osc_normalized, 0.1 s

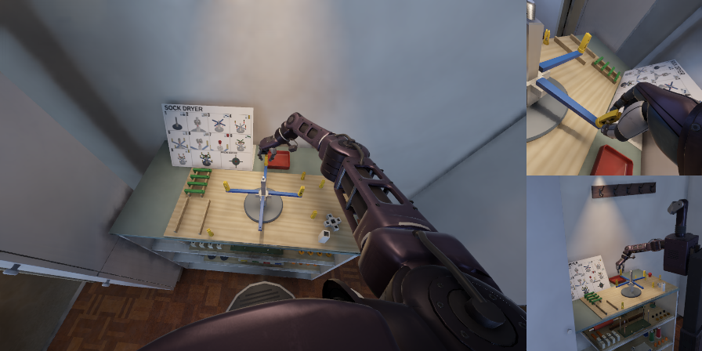R 614 -126 154, -2 7 -100, 29 95 6, 14, tips 13 21 105, 14 57 106, 5 37 59, -8 35 52, -18 33 47. Base. Camera 124 -17 709, 59 -12 -80, -20 -98 0

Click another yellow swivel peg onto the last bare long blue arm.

[0.002, 0.000, 0.010, 0.000, 0.000, 0.000, 0.68, 0.000, 0.000, 0.000, 0.000, 0.000, 0.000, 0.000, -0.004, 0.009, 0.000, 0.000, 0.000, 0.000, 0.000, 0.000, 0.000, 0.000, 0.000]
